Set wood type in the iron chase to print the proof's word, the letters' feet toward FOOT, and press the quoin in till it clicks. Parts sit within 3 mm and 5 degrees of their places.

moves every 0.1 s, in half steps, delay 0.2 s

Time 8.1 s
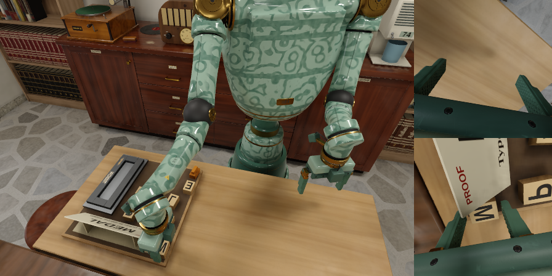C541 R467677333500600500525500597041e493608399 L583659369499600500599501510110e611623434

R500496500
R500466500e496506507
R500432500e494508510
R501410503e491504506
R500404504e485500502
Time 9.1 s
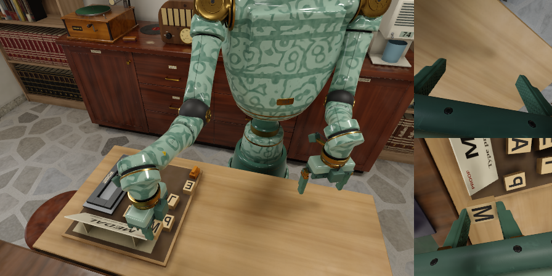C541 R462653338500600500540500592041e488611404 L583660369499600500599501510110e611623434

R407500583500582500500e465522544
R402504587500586500500e464518541
R401508588501586498500
R402524590501588498500
R405542586502586501500
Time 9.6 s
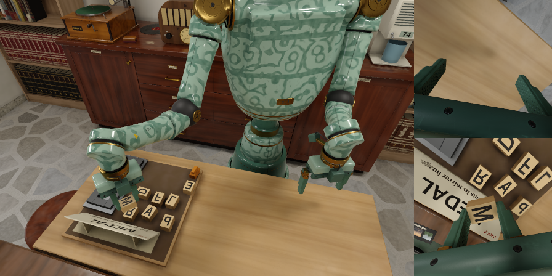C541 R437654359500600499592500540041e480617414 L583659369499600500599501510110e611623434

R413554580502578501500e487500509
R425556569502566501500e483498508
R447546549501546503500
R467532529501530503500
R485516512
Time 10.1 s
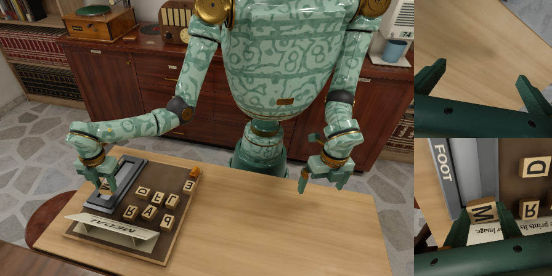C541 R416667378501600500597499476041e477617416 L583659370499600500599501510110e611623434

R495506504500504500500
hold
hold
hold
R501502498
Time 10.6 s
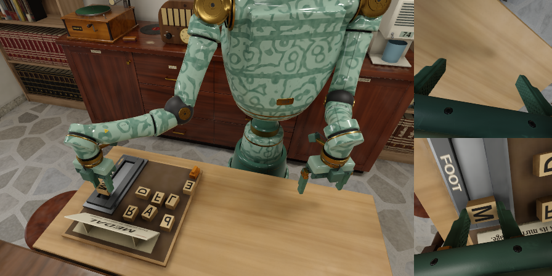C541 R414669380500600500595500469041e476616416 L583659369499600500599501510110e611623434

R500506496
R499510494500502500500
R496510495
R497508498
R498508499
R499510497
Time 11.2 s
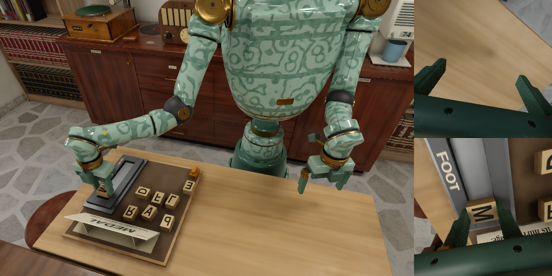C541 R413671379500600500595500469041e476615415 L583659369499600500599501510110e611623434

R499510497
R499508497
R499504497
R499502497
R500502500
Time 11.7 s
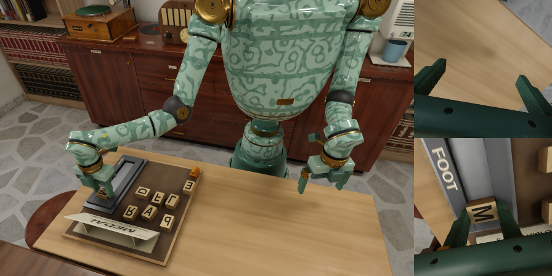C541 R413674378500600500595500469041e475615414 L583659369499600500599501510110e611623434

hold
hold
R500500500500500500514
hold
hold
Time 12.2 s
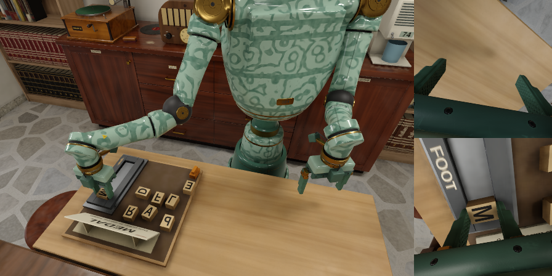C541 R413674378500600500595500469046e475615414 L583659369499600500599501510110e611623434

hold
hold
R502492501
R502482501
R511474502500494500500
R524470503500486500500
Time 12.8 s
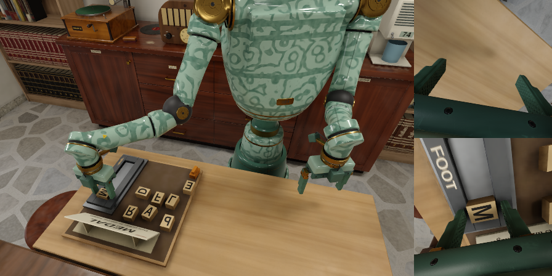C541 R413673378500600500595500469055e475615414 L583659369499600500599501510110e611623434

R551476506500468500500e531528529
R577486509502450501500e546540546
R603494514502434501500e559544559
R622498514501422498500e562544570
R629502514501418498500e556536576
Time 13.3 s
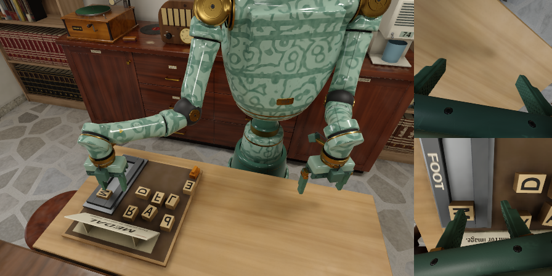C541 R429667380499600500600501504055e486623423 L583659369499600500599501510110e611623434

R629504514501416498500e550528577
R631506515501416498500e544520576
R631508515503416499500e537514571
R623510515503422499500e531510563
R608510512502430497500
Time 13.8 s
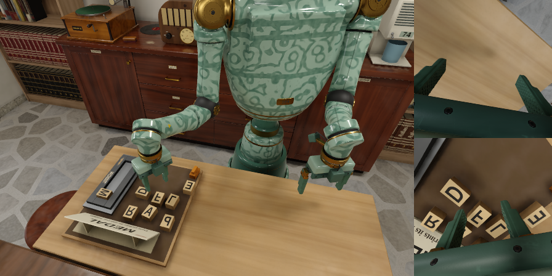C541 R464668383498600500568501573055e500630443 L583659369499600500599501510110e611623434

R582508510502448497500
R551506506501466498500
R526504505500482500500
hold
R502500501
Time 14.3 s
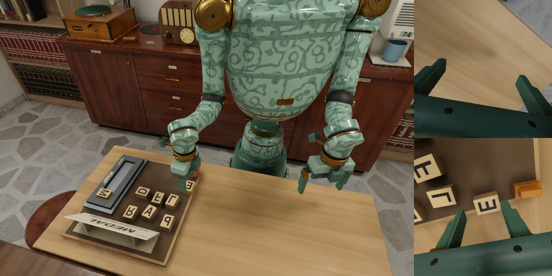C541 R483669385499600500532500595055e505631452 L583659369499600500599501510110e611623434

hold
hold
R502508504499500497500
R503520507e505498510
R500526507e504498509
R498528503e500500507
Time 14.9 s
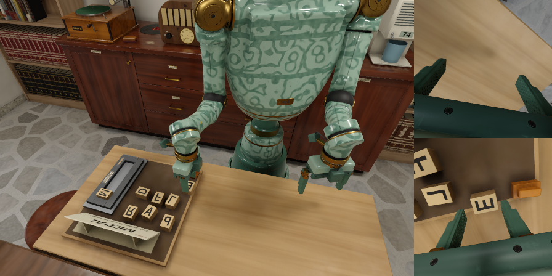C541 R483672386500600500532500595055e506631453 L583659369499600500599501510110e611623434

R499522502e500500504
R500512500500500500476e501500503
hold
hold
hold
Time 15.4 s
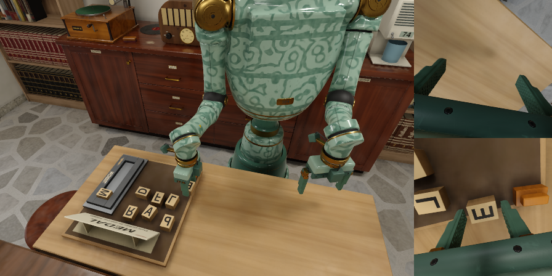C541 R483677386501600500532500595041e506631454 L583659369499600500599501510110e612623434

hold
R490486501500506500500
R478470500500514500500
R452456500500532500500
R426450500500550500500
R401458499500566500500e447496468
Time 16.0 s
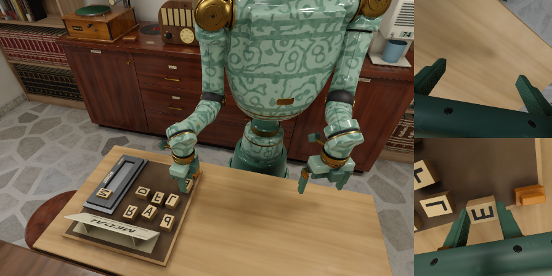C541 R478671386500600500544500590041e502631452 L583659369499600500599501510110e612623434

R384472499500576500500e452494460
R379486501500582500500e465492447
R376496501500584500500e473488438
R376504501501582503500e474482429
R377510502501582503500e470476424
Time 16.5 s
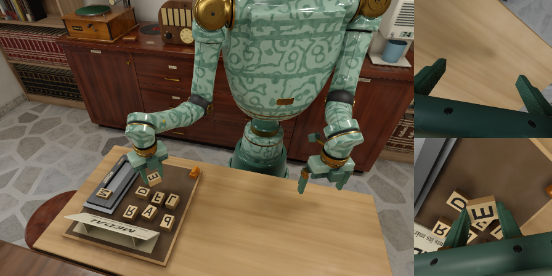C541 R447665386501600500592499539041e490629440 L583659369499600500599501510110e612623434

R386516501499576502500e466472426
R400518500499566502500e462468437
R423516501501550503500e467472455
R452512500501532503500
R476506501501518503500
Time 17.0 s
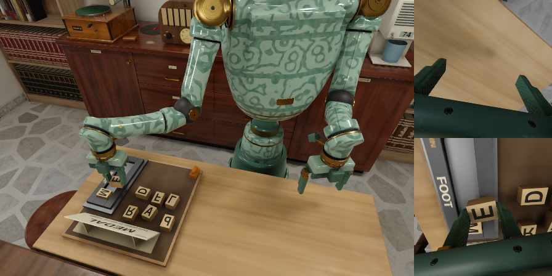C541 R419669386502600500597498476041e480621423 L583659369499600500599501510110e612623434

hold
hold
R500500500
R497502498
R495506497499498502500
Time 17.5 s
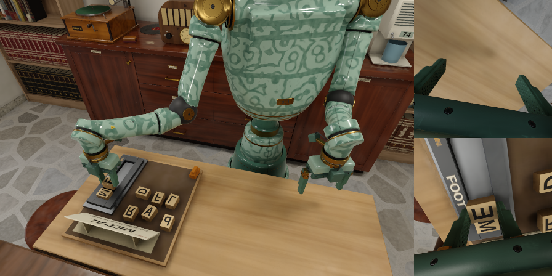C541 R416670386500600500595500468041e479620421 L583659369499600500599501510110e612623434

R496508495
R499508497
R498508499
R498510499
R498512496
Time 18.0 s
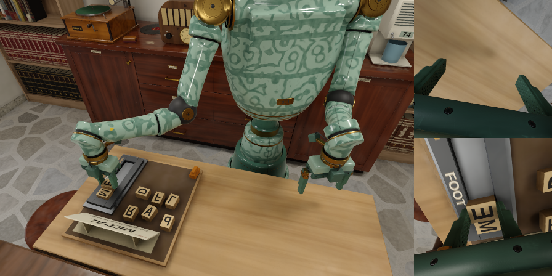C541 R415672385500600500595500469041e479619420 L583659369499600500599501510110e612623434

R498508496
R497504498
R498502499
R498504499
hold
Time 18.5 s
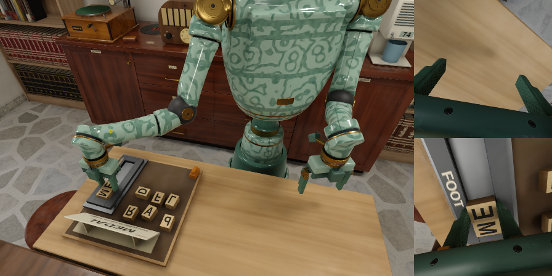C541 R415674385500600500595500469041e478619419 L583659370499600500599501510110e612623434

hold
R500500500500500500500
hold
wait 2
R500500500500500500514
hold
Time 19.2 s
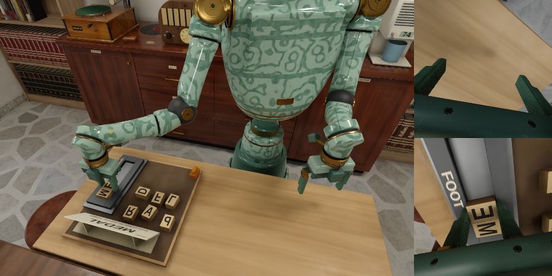C541 R415674385500600500595500469041e478619419 L583659370499600500599501510110e611623434

hold
hold
hold
R500490500
R498480499
R510472499
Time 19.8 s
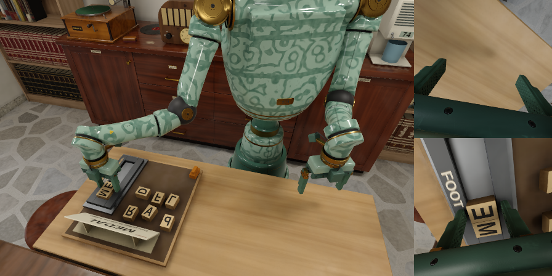C541 R415673385500600500595500469055e478619419 L583659369499600500599501510110e611623434

R525470497
R555478492
R584490487e563524512
R600502485500500500500e576524515
R599508487e577516514
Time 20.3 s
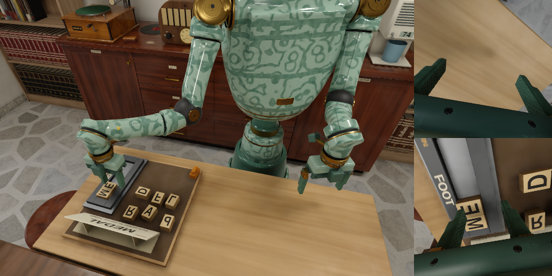C541 R426667383500600500595500469055e487622420 L583659369499600500599501510110e611623434

R579508489e561508508
R550508492
R525506497
hold
hold
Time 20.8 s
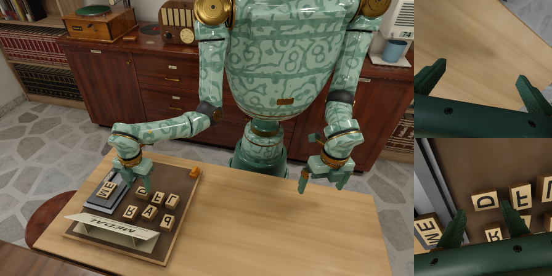C541 R444669380500600500595500469055e501624422 L583659369499600500599501510110e612623434

hold
R500500500
R500504500500502500500
R501516503500504500500
R502526504500504500500
R503530502
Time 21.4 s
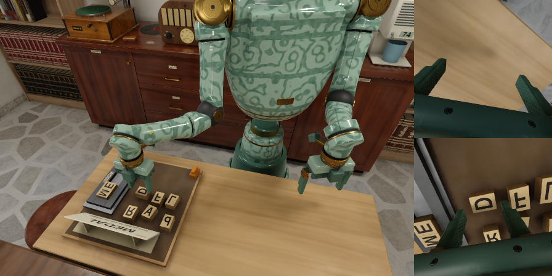C541 R444671380500600500595500468055e501624422 L583659369499600500599501510110e612623434

R502526501
R502516501
R500506500
R499502502
hold
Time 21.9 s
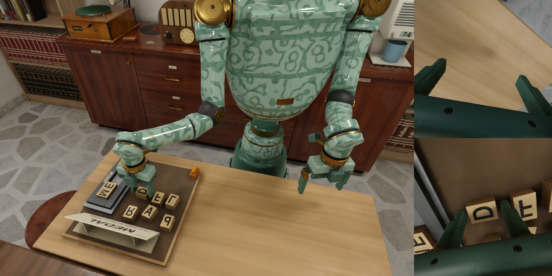C541 R444677381500600500594500467055e503624422 L583659369499600500599501510110e612623434

hold
R500498500500500500476
hold
hold
R500500500
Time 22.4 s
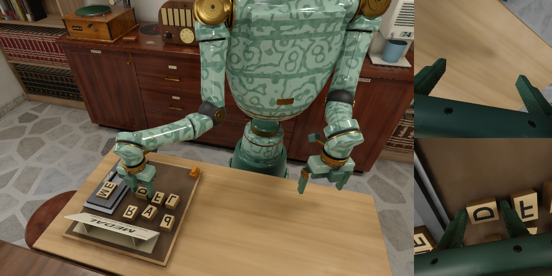C541 R444677381500600500594500467041e502624422 L583659369499600500599501510110e612623434

R496490502
R485462509
R465444518e463502510
R437444531498498499500e438502512
R415460540e426498512
